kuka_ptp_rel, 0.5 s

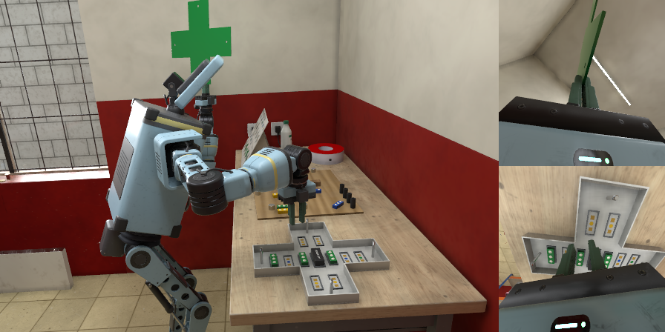R joints 112 102 -84 117 -88 95 -71, 316 -536 100, 0 -1 -100, 100 -7 0, 25. L joints 53 -10 25 137 -58 24 132, 345 343 477, 7 3 100, -87 -49 8, 4. Torso joints 440. Base. Camera -249 -1416 635, 40 86 -32, 90 -43 -5

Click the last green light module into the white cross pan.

R: PTP_REL {A1 -2.44, A2 -14.24, A3 3.11, A4 7.53, A5 0.63, A6 0.17, A7 -5.44}
R: GRIP(23.8)
L: GRIP(0.4)
